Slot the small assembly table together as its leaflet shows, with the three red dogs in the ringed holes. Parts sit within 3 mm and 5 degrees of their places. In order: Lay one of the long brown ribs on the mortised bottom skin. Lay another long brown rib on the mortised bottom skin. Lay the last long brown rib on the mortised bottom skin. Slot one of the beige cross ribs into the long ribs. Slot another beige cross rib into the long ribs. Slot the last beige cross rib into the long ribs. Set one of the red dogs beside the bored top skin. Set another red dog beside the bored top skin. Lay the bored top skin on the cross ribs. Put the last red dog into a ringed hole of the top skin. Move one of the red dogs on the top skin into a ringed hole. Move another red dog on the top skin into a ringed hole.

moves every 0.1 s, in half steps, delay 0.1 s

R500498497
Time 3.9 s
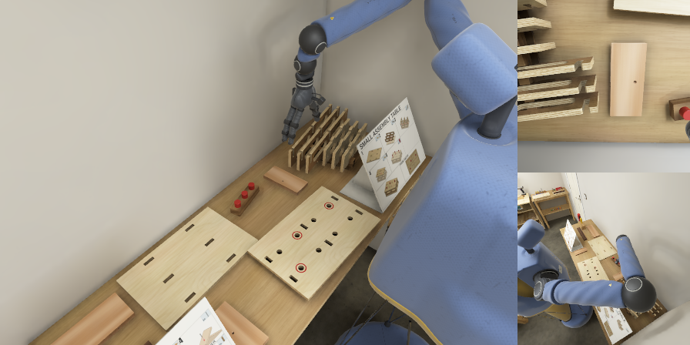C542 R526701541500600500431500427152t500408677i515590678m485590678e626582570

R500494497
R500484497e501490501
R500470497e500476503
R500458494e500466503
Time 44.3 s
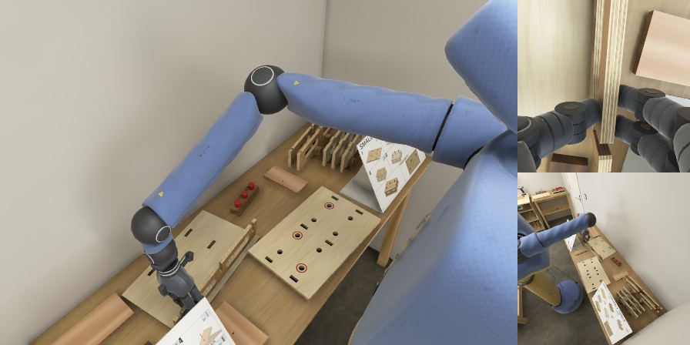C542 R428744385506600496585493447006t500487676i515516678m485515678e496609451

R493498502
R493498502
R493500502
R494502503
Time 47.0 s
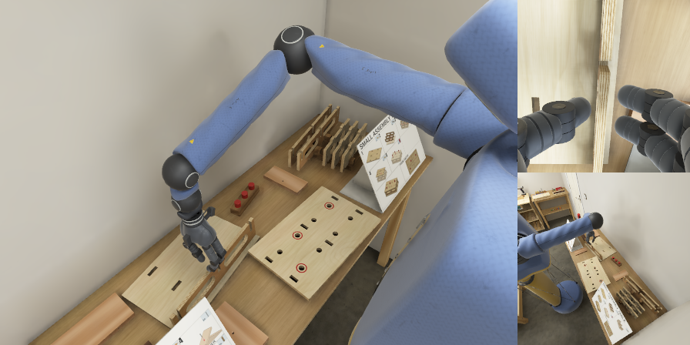C542 R444730416505600496585493447022t500477677i515522678m485522678e517595477

R555496585
R554496586
R554496586
R554496586501502501500e571488547
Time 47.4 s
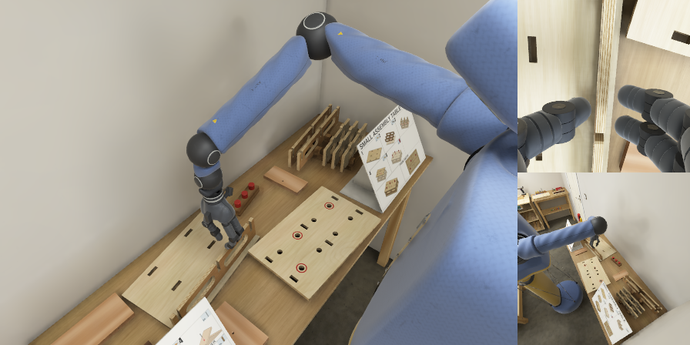C542 R456729435506600496585493448022t500477677i515522678m485522678e532592490

R554496586
R554494586
R554494586
R554496586e566490532
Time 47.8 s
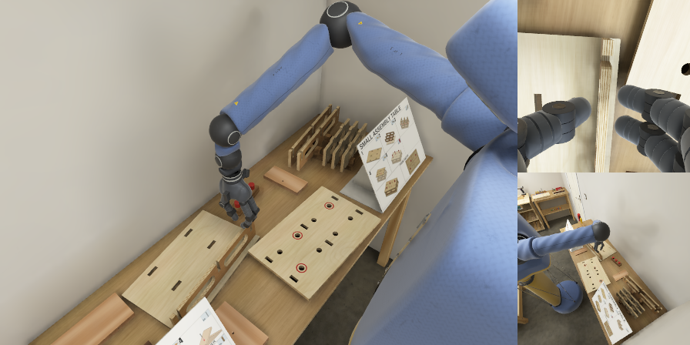C542 R468729455505600496584494447022t500477677i515522678m485522678e549590501

R554496586
R554496586
R554496586
R554494586e564494522
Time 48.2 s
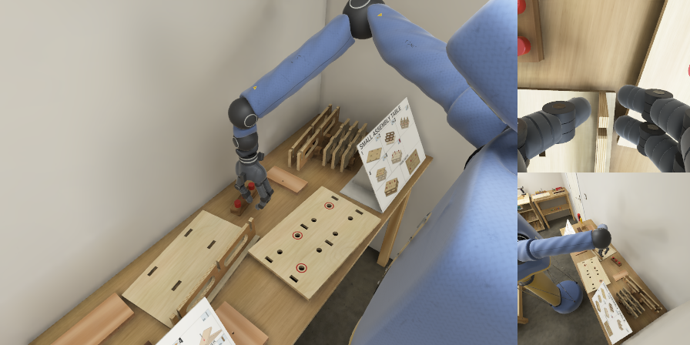C542 R480728475505600496584494447022t500477677i515522678m485522678e565587508

R554494586503500500500e564490519
R555494585e567496519
R555496585e566500518
R552494588e570514519
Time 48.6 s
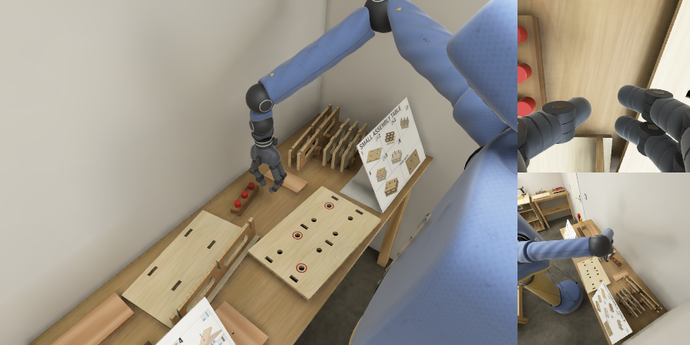C542 R493728495504600497584495447022t500477677i515522678m485522678e581586513

R552496588e574532520
R555496587e566522515
R555496585501500501500e553506508
R553494583
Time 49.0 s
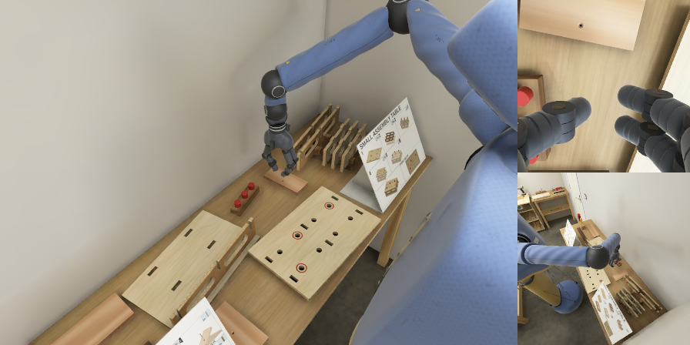C542 R505727516504600497584495447022t500477677i515522678m485522678e597589517

R552494585e553522508
R552494588e553532508
R555496587
R554496586
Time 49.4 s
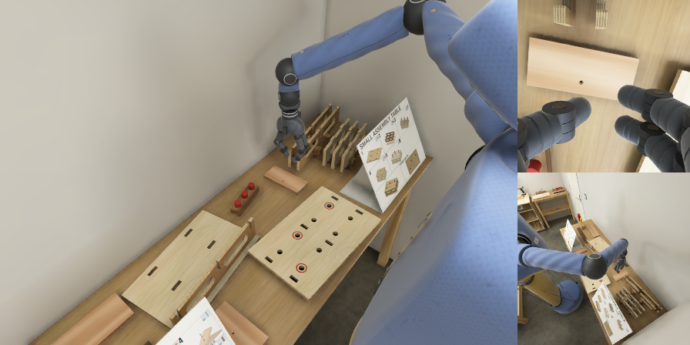C542 R517727535503600497585495447022t500477677i515522678m485522678e609592518

R552494585
R552494585503502500500
R554494586
R554494586e520524502
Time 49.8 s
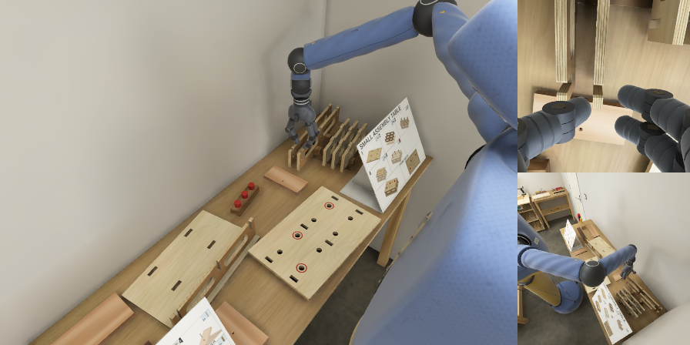C542 R529726555504600497584495446022t500477677i515522678m485522678e617593518

R554494586e514526502
R556494586
R554494586503500500500
R551494581
